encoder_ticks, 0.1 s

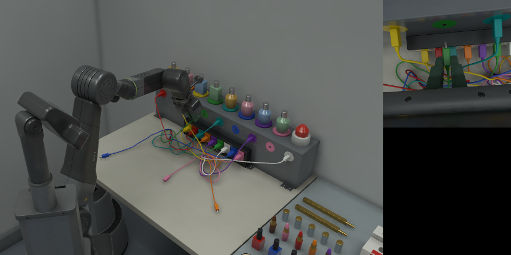R joints 42 32 69 -7 53 16, 470 -486 137, 25 -36 -90, -82 -58 0, 11. Torso joints 333. Base. Camera -969 -167 1068, 81 -18 -55, -20 -98 2
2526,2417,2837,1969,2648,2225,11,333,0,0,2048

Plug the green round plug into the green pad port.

2527,2423,2827,1971,2656,2223,0,333,0,0,2048
